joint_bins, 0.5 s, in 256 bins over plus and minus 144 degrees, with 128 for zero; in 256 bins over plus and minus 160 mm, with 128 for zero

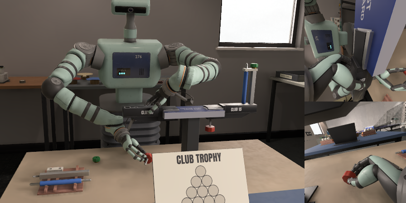R joints 69 39 -96 100 147 61 -22, 532 -3 51, 32 77 -55, 92 -39 0, 14, tips 12 26 105, 18 51 106, 4 53 105. L joints 84 36 -65 67 -83 113 -5, 495 18 221, 0 -67 -75, 100 -1 0, 34, tips 12 -13 105, 19 -59 105, 3 -59 105. Torso joints 218. Base. Camera 1562 -181 498, -96 19 -22, 19 98 2

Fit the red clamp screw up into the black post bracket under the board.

128 128 128 128 128 128 128 0 128 128 128 128 128 128 128 128 128 128 128 128 128 128 128 128 61 129 127 128 128 128 128 128 129 128 128 128 128 128
